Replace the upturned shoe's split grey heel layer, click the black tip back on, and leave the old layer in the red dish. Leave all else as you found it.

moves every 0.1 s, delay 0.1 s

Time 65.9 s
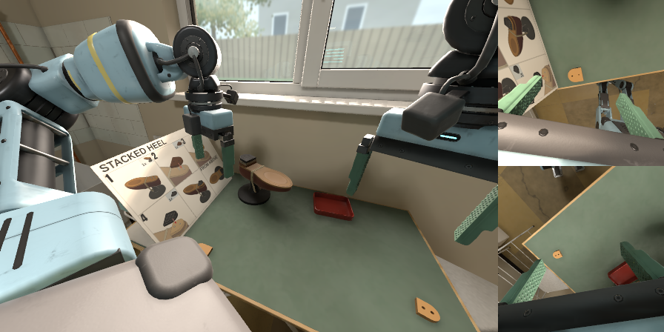C529 R552543294500600500430500572110e583503226 L477549337501600500570499428110e403512325 E546530

hold
R499495500e502504503 L499496500
R498486499501500499500e504506506 L499487499501500499500e497486495
R498477498e502503507 L499478498e496474492
R499473498501500499500e498497506 L499473498501500499500e497468491
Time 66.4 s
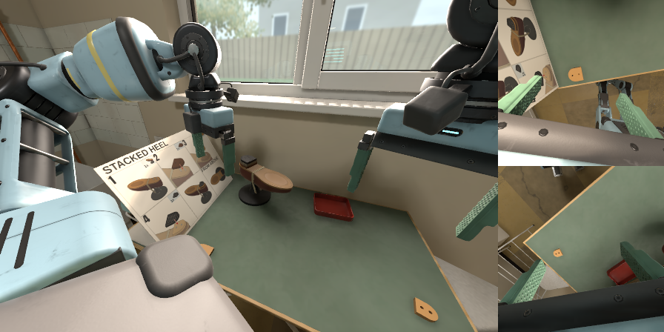C530 R552541295501600501430500572110e585507228 L477548337502600501570499428110e403513325 E546530

R500475500e495494504 L500476499e498467491
R501483501e493495503 L501483501e500468492
R501494502499500501500e494499502 L502492502499500501500e502473495
R502504503498500502500e498506503 L502501502498500502500
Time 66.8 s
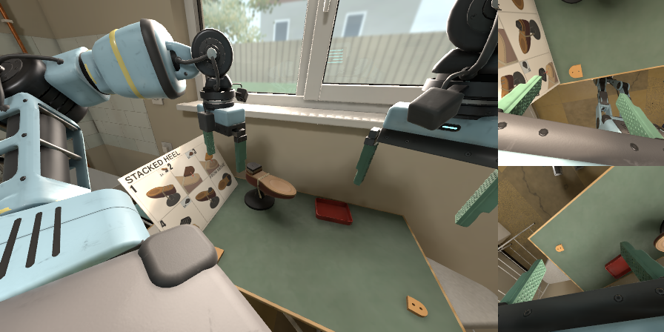C529 R559543301501600501430500572110e589516236 L484549343502600501570499428110e409510328 E546530

hold
L500502501
hold
hold
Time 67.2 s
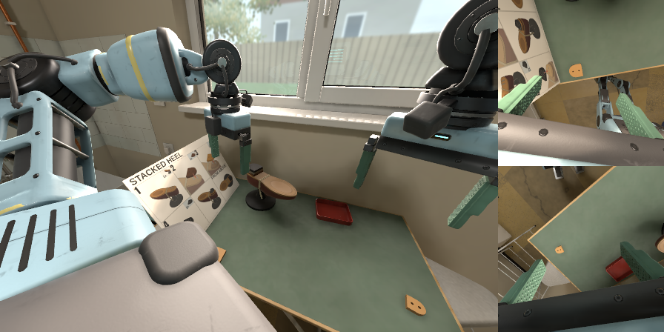C530 R560546302500600499430500572110e589519237 L485552345501600499570499428110e410508328 E546530

B500500502
B503502509
B508505521
B512509533
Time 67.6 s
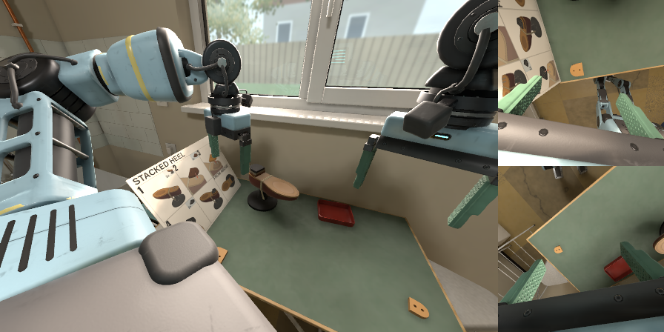C529 R560545302500600500430500572110e589519237 L485552345501600500570499428110e411508329 E546530

B515512545
B519514554
B521516562
B523518569
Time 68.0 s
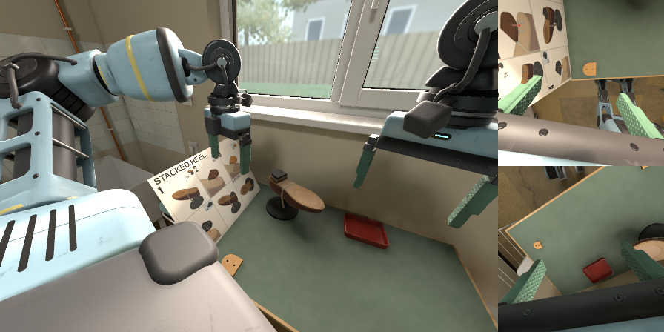C529 R560545302500600500430500572110e590519234 L485552345501600500570499428110e413508329 E546530

L500500501 B525519573
B526520575
B526521577
B525521575
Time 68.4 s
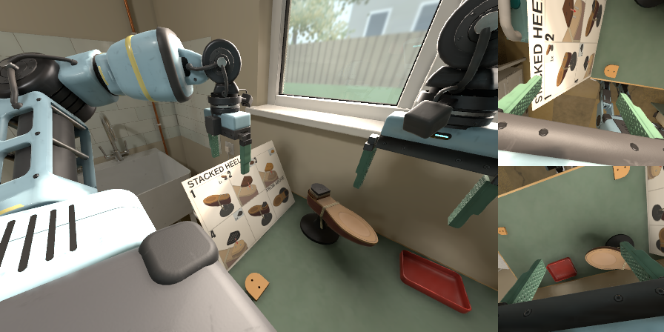C529 R560545302500600500430500572110e589519233 L485552345501600500570499428110e413508329 E546530

B524519571
B522517566
B519515559
B516513548
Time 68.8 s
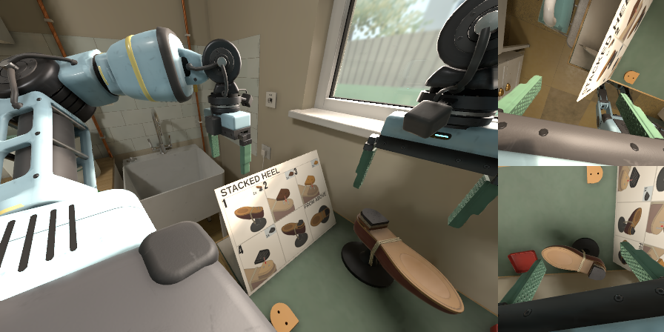C530 R560545302500600499430500572110e589519234 L485552345501600499570499428110e413508329 E546530

B513510538
B509507527
B505503515
hold
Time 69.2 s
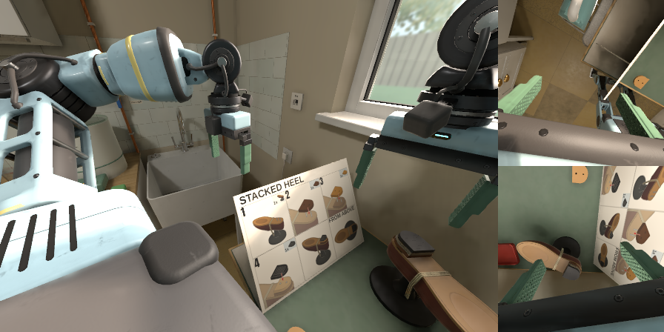C530 R560545302500600499430500572110e589519236 L485552345501600499570499428110e411508328 E546530

hold
hold
hold
hold
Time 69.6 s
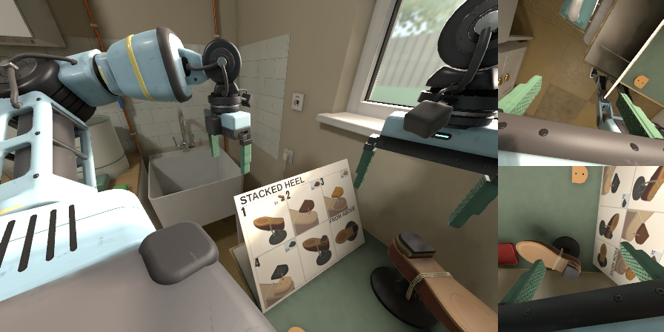C529 R560545302500600500430500572110e589519238 L485551345501600500570499428110e411508329 E546530

hold
hold
E499500
E486504
